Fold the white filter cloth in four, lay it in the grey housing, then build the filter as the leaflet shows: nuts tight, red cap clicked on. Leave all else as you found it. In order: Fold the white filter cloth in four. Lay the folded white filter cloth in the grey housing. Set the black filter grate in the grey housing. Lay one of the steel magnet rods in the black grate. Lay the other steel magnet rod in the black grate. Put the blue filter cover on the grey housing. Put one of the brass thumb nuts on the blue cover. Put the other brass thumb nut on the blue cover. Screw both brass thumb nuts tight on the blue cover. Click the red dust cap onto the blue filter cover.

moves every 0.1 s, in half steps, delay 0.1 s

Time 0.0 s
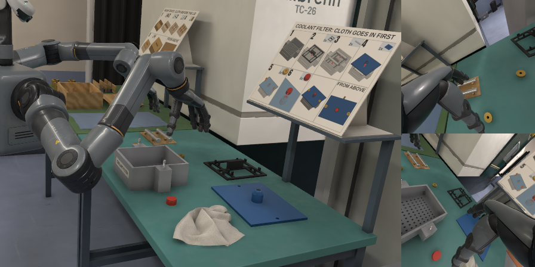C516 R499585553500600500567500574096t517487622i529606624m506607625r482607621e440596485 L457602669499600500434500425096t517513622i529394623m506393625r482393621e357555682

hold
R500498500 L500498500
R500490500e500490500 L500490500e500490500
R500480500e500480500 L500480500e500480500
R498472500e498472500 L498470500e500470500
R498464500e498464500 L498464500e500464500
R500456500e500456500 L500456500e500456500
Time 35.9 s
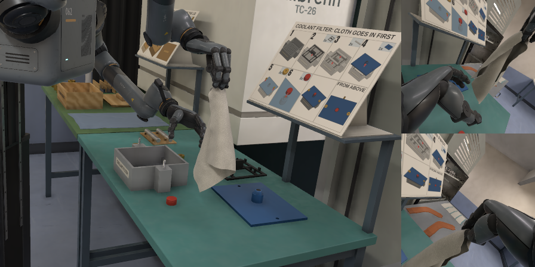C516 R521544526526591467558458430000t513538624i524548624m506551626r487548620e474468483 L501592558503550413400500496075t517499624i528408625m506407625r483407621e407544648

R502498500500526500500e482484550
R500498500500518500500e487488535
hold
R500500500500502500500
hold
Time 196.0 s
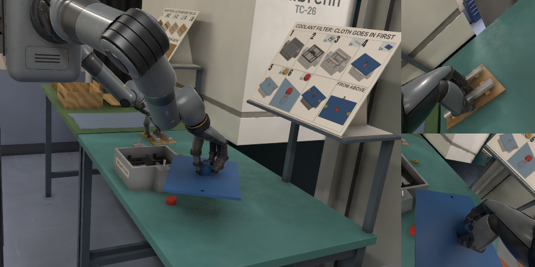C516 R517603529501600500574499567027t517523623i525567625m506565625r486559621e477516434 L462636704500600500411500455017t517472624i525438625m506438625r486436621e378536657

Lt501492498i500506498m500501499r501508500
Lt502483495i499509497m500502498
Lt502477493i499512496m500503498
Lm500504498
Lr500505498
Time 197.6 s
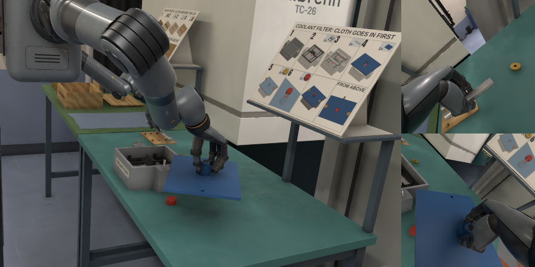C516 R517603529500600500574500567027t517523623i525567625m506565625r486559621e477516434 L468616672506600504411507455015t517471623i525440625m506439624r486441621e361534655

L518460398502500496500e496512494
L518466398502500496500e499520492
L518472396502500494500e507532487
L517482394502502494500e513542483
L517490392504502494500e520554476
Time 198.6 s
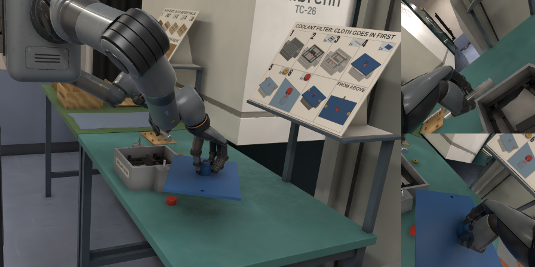C516 R517603529501600500574499567027t517523623i525567625m506565625r486559621e477516434 L479608615516598508413518455015t517471623i525440625m506439624r486441621e370558642

L516516400
L512532427
L506542455500502498500
L500530480
hold
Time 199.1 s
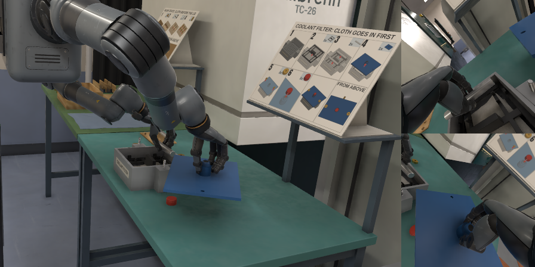C516 R517603529500600500574499567027t517523623i525567625m506565625r486559621e477516434 L482616598519598510413521455015t517471623i525440625m506439624r486441621e376568632

L498498500
hold
hold
hold
hold
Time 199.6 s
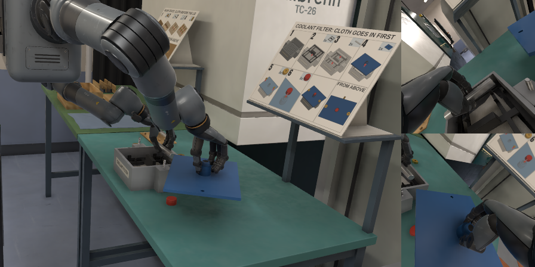C516 R517603529501600500574499567027t517523623i525567625m506565625r486559621e477516434 L482616598519598510413521456015t517471623i525440625m506439624r486441621e376568632

L502512502
L506526504
L504530502
L500526500
L498516500
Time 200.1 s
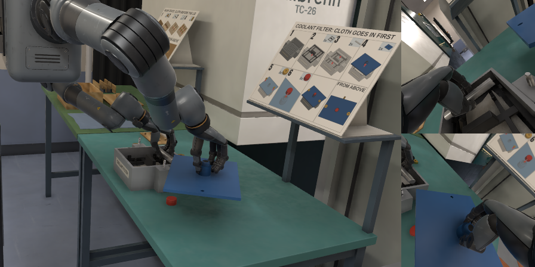C516 R517603529500600500574499567027t517523623i525567625m506565625r486559621e477516434 L483622599519598510413521456015t517471623i525440625m506439624r486441621e377569631

Lt502480494m500503499
hold
hold
L500500498e506496505
L500504498500500502500e506498504
Rt504532490i498476491 L498506500e502500500
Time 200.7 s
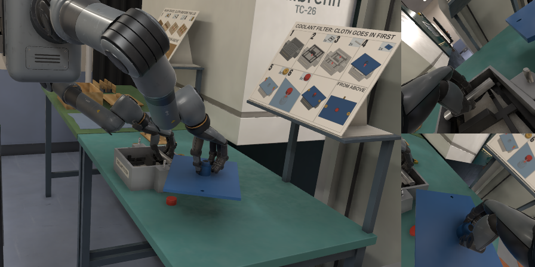C516 R517603529501600500574499567027t517523623i525567625m506565625r486559621e477516434 L483623599519598510413521456015t517471624i525440625m506439624r486441621e377569631

L498508498
L498510498
L498510498
L498508500
L498508500
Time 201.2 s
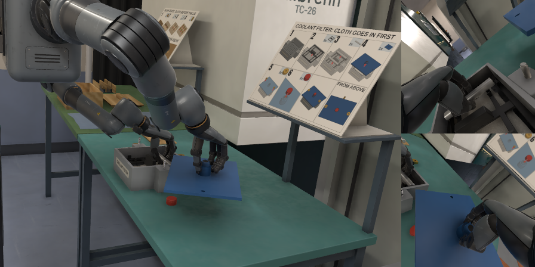C516 R517603529501600500574499567027t517522624i525567625m506565625r486559621e477516434 L483626599518598510413520456015t517471624i525440625m506439624r486441621e377569630

L498508500
L498510498
L498510500
L498496500
hold
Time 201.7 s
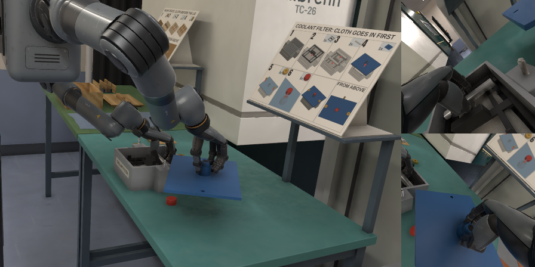C516 R517603529501600500574499567027t517522624i525567625m506565625r486559621e477516434 L483628598518598510413520456015t516471624i525440625m506439624r486441621e377570630

hold
hold
hold
hold
L500500500t502484495i499509497m500502499r500503499
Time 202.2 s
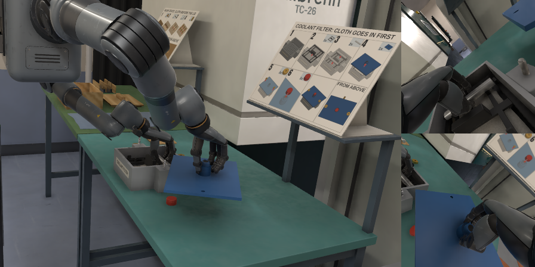C516 R517603529501600500574499567027t517522624i525567625m506565625r486559621e477516434 L483628599518598510413520456015t517471624i525440625m506439624r486441621e377570630

L500502500t501494499i500503499m500501500r500501500
Lt500501500i500499500m500499500r500499500
L498496500t500501500i500499500
L498470500t500501500i500498500m500497500r500498500
L498438502t500502500i500497500m500497500r500497500
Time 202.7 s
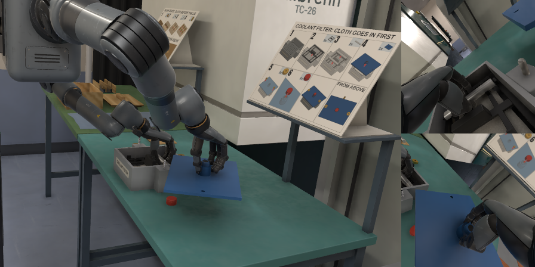C516 R517603529501600500574499567027t517522624i525567625m506565625r486559621e477516434 L483627599518598510413520456018t516473624i525439625m506438624r486440621e377570630

L499414508t500504500i501494500m500494500r499493500e498482524
L498410520t500509500i501489500m500490500r499490500e499476532
L494436553498500502500t500509500i501487500m500488501r499490500
L493468587496500504500i501491500r499490500
L492488603496500506500m500495500
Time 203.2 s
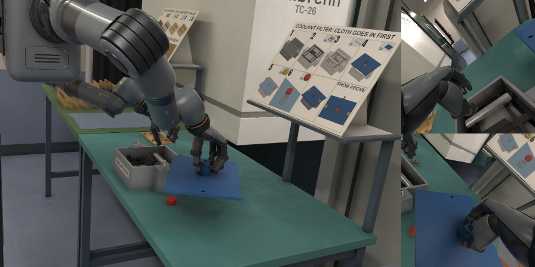C516 R517603529500600500574499567027t517522624i525567625m506565625r486559621e477516434 L482608607517598509413519455040t516482624i526425625m506426625r485428621e374562639

L493496607e472448544
L493500607498500504500e473446542
L492500605498500504500e477446536
L492498605496500504500
L493500607496498504500
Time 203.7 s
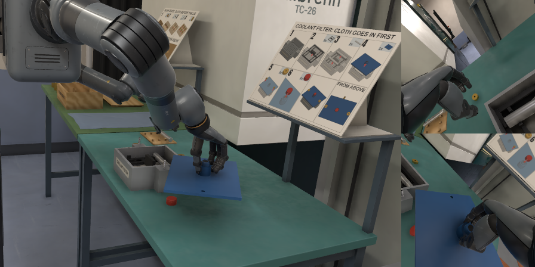C516 R517603529501600500574499567027t517522624i525567625m506565625r486559621e477516434 L481608632513599506412514455044t516483624i526423625m506423625r485423621e368551648

L490508605498498504500
L490514605498500504500
L492518603498500504500
L494522603498500504500e511472517
L492526603498500504500e517474517
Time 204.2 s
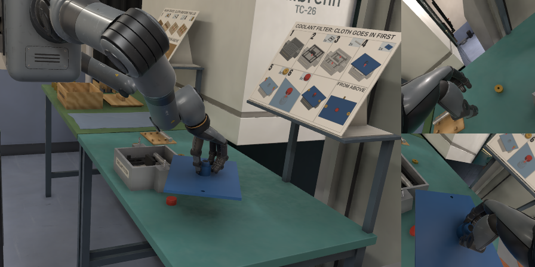C516 R517603529501600500574499567027t517522624i525567625m506565625r486559621e477516434 L478611663508600504411509455044t516483624i526423625m506423625r485423621e367539654

L492524603498500504500
Rt505532489 L492524601498500504500
L492524601498498504500
L492526601498498504500
L494526601498500504500
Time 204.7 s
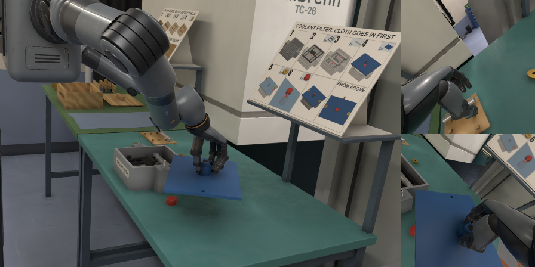C516 R517603529501600500574499567027t517522624i525567625m506565625r486559621e477516434 L477617689504600501411504454044t516483624i526423625m506423625r485423621e373535657

L494528595498500504500
L495532583498500504500
L496542550
L498546520
L498532502
